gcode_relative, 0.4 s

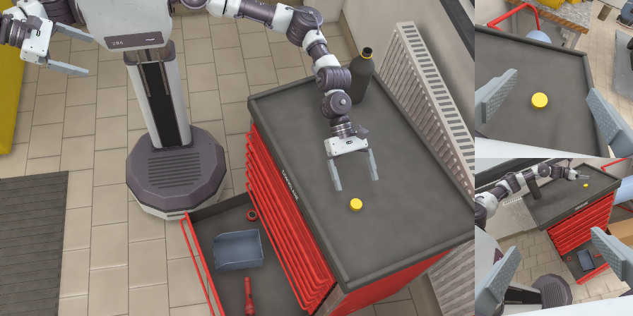R 373 -82 1401, 5 85 -52, 100 -8 -4, 104. L 672 605 1095, 87 14 -47, 17 -98 3, 104. Camera 1189 203 2186, -51 6 -86, 14 99 -1

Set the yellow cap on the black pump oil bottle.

T1 G91 G1 X-0.3 Y-0.4 Z0.1
T2 G91 G1 X-2.9 Y7.1 Z-22.8 A0.5 B1.1 C1.5 S104.0
